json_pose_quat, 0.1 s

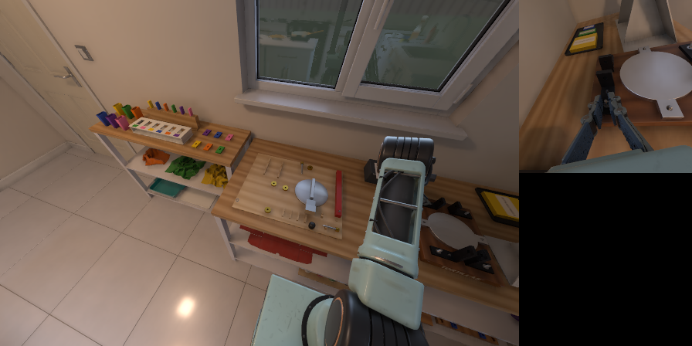R 651 -400 60, 13 -79 -60, -99 -16 0, 14. Base. Camera -6 161 730, 62 22 -75, 33 -94 0
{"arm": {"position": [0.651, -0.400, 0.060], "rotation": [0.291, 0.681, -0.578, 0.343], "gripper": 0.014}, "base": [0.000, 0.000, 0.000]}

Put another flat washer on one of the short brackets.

{"arm": {"position": [0.650, -0.400, 0.060], "rotation": [0.288, 0.682, -0.579, 0.341], "gripper": 0.021}}
